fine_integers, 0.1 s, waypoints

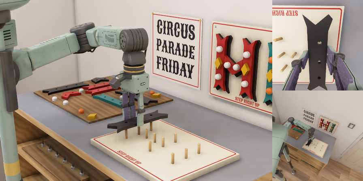R 357 -422 81, 0 0 -100, 46 89 0, 44. Base. Camera -750 -963 556, 86 42 -30, 43 -90 -1
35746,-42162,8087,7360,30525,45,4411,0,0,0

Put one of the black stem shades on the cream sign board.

35746,-42163,7387,7209,30587,35,3474,38,8,1
